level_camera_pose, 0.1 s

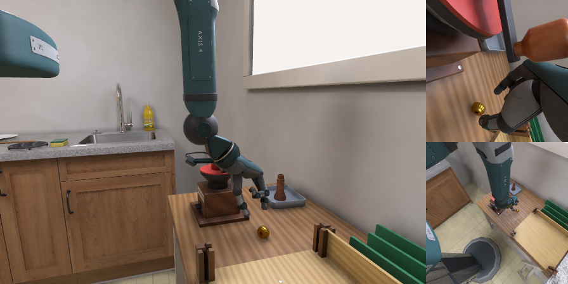R 99 270 553, 21 94 -28, 80 0 60, 28, tips 15 17 124, 15 77 125, 6 44 74. Base. Camera 1189, 0 19 98, 100 1 0
R525568388521594472580500560028t500500500i500500500m500500500 B500500500

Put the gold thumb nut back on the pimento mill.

R526570386521594472580500559028
